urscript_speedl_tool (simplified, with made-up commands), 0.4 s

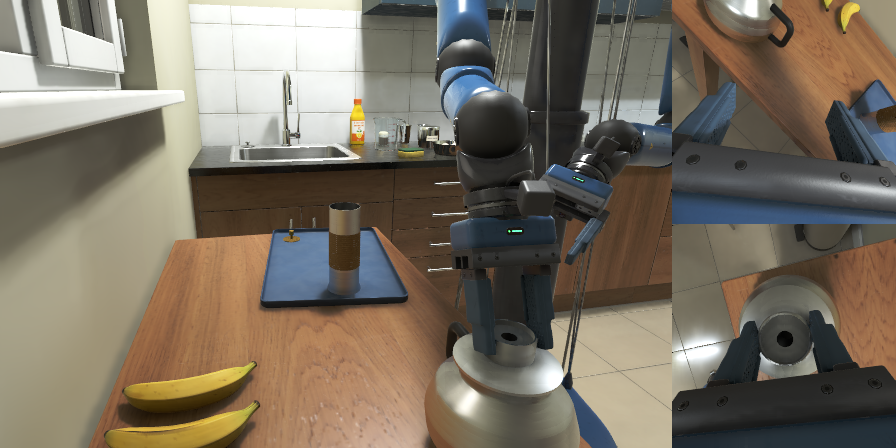R 181 243 375, 6 91 -40, -99 -1 -17, 51. L 311 216 610, -67 59 -45, -69 -27 67, 94. Camera 387, 0 31 95, 100 0 0

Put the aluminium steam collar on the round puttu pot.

right: speedl(in_tool([0.000, 0.001, 0.003, 0.00, 0.00, 0.00]), a=5)
right: rq_move(70)
left: speedl(in_tool([0.000, 0.000, 0.000, 0.00, 0.00, 0.00]), a=5)
left: rq_move(0)
